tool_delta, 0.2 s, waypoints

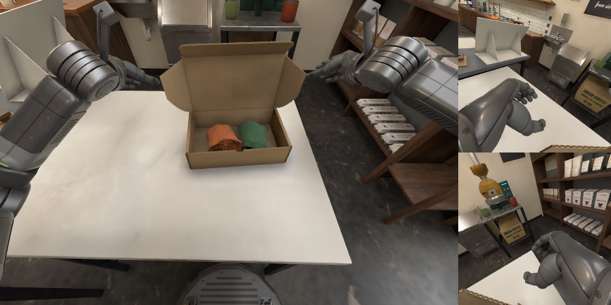R 255 254 510, -53 62 58, 73 -2 69, 50, tips 15 14 124, 21 79 125, 4 79 126, -12 80 122, -28 82 109. L -234 254 478, 44 63 64, 82 2 -57, 50, tips 15 -15 124, 21 -79 126, 4 -79 125, -13 -80 122, -27 -82 109. Base. Head 0 43. Camera 424, 0 78 62, 100 0 0

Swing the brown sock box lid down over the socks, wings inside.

R489489493478504519501t500500500i500500500r500500500l500500500 L491507496520503484500t500500500i500500500r500500500l500501500 B500500500
